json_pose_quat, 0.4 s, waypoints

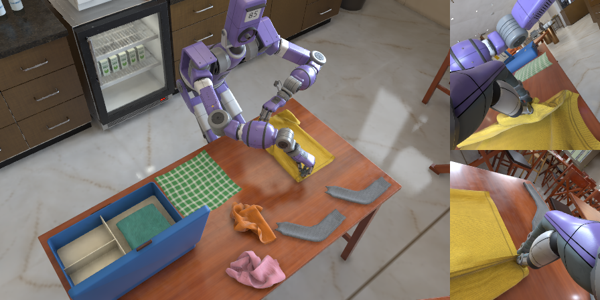R 714 -65 51, 2 2 -100, 79 62 3, 0, tips 15 37 125, 20 49 125, 4 47 126, -13 47 122. L 395 -30 74, 7 -43 -90, -13 89 -44, 0, tips 15 -38 126, 22 -53 126, 4 -52 127, -13 -47 122. Base. Camera 1343 -1045 1486, -49 41 -77, 61 79 3
{"right": {"position": [0.714, -0.065, 0.051], "rotation": [0.007, 0.438, 0.899, 0.013], "gripper": 0.000, "thumb": [0.015, 0.037, 0.125], "index": [0.020, 0.049, 0.125], "middle": [0.004, 0.047, 0.126], "ring": [-0.013, 0.047, 0.122]}, "left": {"position": [0.395, -0.030, 0.074], "rotation": [0.017, -0.072, 0.972, -0.225], "gripper": 0.000, "thumb": [0.015, -0.038, 0.126], "index": [0.022, -0.053, 0.126], "middle": [0.004, -0.052, 0.127], "ring": [-0.013, -0.047, 0.122]}, "base": [0.000, 0.000, 0.000]}

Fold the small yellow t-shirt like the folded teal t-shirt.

{"right": {"position": [0.714, -0.054, 0.033], "rotation": [0.007, 0.456, 0.890, 0.013], "thumb": [0.016, 0.053, 0.120], "index": [0.020, 0.040, 0.122], "middle": [0.004, 0.044, 0.124]}, "left": {"position": [0.395, -0.012, 0.047], "rotation": [0.023, -0.082, 0.963, -0.254], "thumb": [0.016, -0.055, 0.120], "index": [0.021, -0.044, 0.123], "middle": [0.005, -0.045, 0.124]}}
